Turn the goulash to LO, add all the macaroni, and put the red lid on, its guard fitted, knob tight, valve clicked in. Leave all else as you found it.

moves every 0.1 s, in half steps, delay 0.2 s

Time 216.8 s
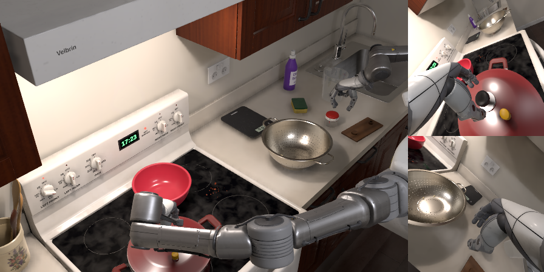C538 R643765646500600500417500556039t514523634i525579635m507579635r489544571e750698629 L472764479500600500479500402071t512493634i526406636m507406635r489457571e539705417

L550428509500490500500m500494500
L559434511500486500500
L559440511500486500500
L550452509501490498500
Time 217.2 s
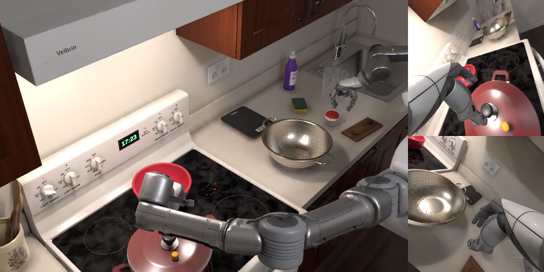C538 R644765646500600500417500556039t514523634i525579635m507579635r489544571e750698629 L483747481500600500488500401089t510502634i526397636m507397635r489457571e546699410

L538464509501492498500
L520480504
hold
hold
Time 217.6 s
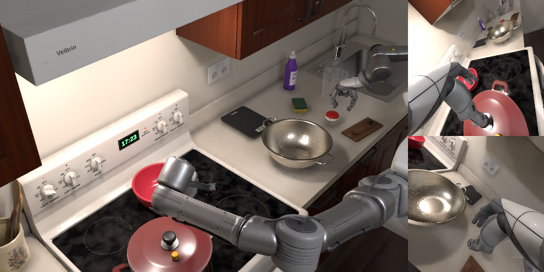C538 R644765646500600500417500556039t514523634i525579635m507579635r489544571e750698629 L489740483500600500493500400089t510502634i526397636m507396635r489457571e550696405

hold
hold
hold
hold
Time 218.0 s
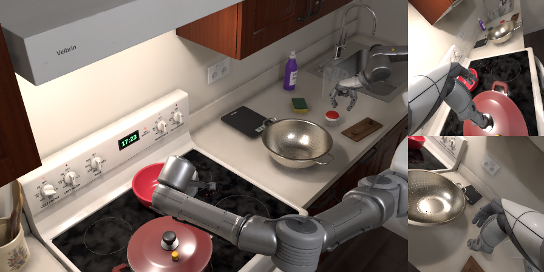C538 R643765646500600500417500556039t514523634i525579635m507579635r489544571e750698629 L489740483500600500493500400089t510502634i526397636m507396635r489457571e550696405

hold
hold
hold
L504498498
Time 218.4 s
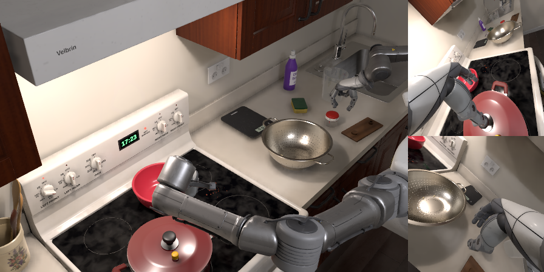C538 R643765646500600500417500556039t514523634i525579635m507579635r489544571e750698629 L489740483500600500493500400089t510502634i526397636m507396635r489457571e550696405

hold
hold
hold
hold
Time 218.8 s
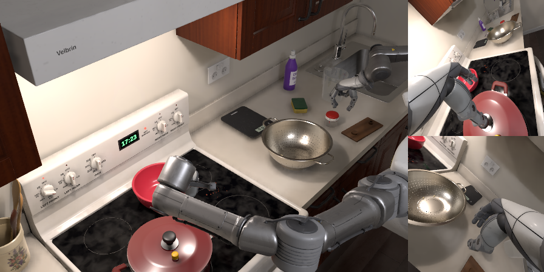C538 R644765646500600500417500556039t514523634i525579635m507579635r489544571e750698629 L489740483500600500493500400089t510502634i526397636m507396635r489457571e551696405

hold
hold
hold
hold
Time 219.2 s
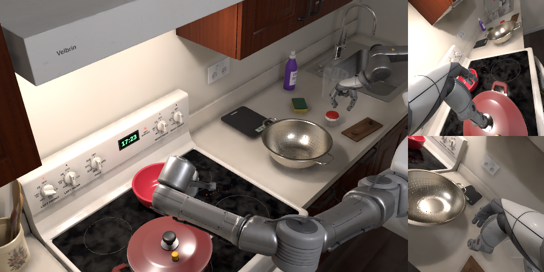C538 R644765646500600500417500556039t514523634i525579635m507579635r489544571e750698629 L489740483500600500493500400089t510502634i526397636m507396635r489457571e551696405

hold
hold
hold
hold
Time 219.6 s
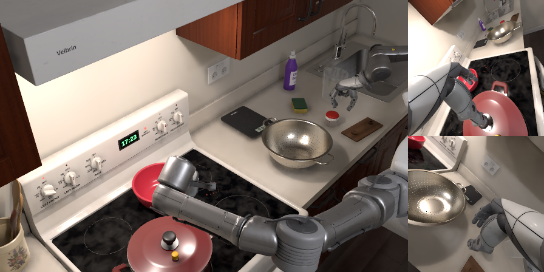C538 R644765646500600500417500556039t514523634i525579635m507579635r489544571e750698629 L489740483500600500493500400089t510502634i526397636m507396635r489457571e551696405

done
